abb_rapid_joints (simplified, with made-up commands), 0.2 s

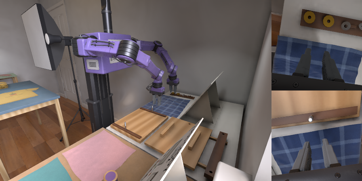R joints 87 0 61 89 -72 -73 26, 386 73 846, -1 0 -100, -99 11 1, 28. L joints 91 70 56 112 -91 -81 -23, 416 375 849, 2 23 -97, 99 -10 0, 28. Torso joints 830. Base. Camera 721 -742 1239, -50 80 -32, 85 52 -3
T_ROB_R: MoveAbsJ [87.0,-0.1,61.4,88.6,-72.1,-72.6,26.2], v10, fine, tool0;
T_ROB_R: g_MoveTo 27.9;
T_ROB_L: MoveAbsJ [90.8,69.8,55.7,111.8,-91.4,-80.5,-22.5], v10, fine, tool0;
T_ROB_L: g_MoveTo 28.1;
Set_torso [829.8];
Set_base [0.0,0.0,0.0];

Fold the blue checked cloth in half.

T_ROB_R: MoveAbsJ [83.2,0.0,63.9,76.0,-69.8,-74.2,13.5], v300, fine, tool0;
T_ROB_L: MoveAbsJ [88.2,61.5,59.5,96.6,-81.6,-73.3,-34.3], v400, fine, tool0;
Set_torso [831.2];
